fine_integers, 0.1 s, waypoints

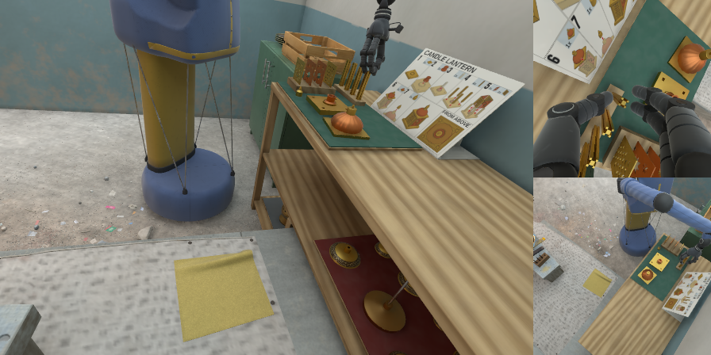R 783 161 964, 19 -31 -93, -38 -90 22, 30, tips 0 -27 177, 15 25 178, -15 26 178. Camera 893 -1065 1191, -28 76 -59, 88 45 16
78338,16146,96431,27998,-5181,3610,2956,0,-2659,17668,1517,2527,17801,-1517,2566,17797

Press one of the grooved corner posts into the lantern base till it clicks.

78309,16222,94555,28097,-5107,3546,2120,0,-2171,17668,1517,2037,17800,-1517,2080,17796
